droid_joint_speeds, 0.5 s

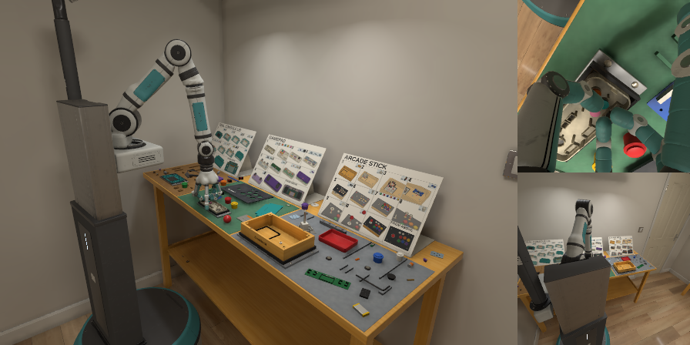R joints 34 35 138 -3 7 -9, 330 -185 878, 1 -1 -100, 92 -38 1, 16, tips 0 -14 132, 102 -33 138, 9 13 133, -11 15 133, -102 -34 138. Torso joints 793. Base. Camera -478 -1296 1465, 68 66 -31, 70 -72 1

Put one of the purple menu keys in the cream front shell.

[0.00, -0.16, 0.05, 0.03, 0.12, -0.04, 0.91, 0.000, 0.000, 0.000, 0.015, -0.005, -0.014, 0.000, 0.000, 0.000, 0.001, -0.003, -0.001, -0.014, -0.004, -0.012, 0.000, 0.000, 0.000, 0.000]
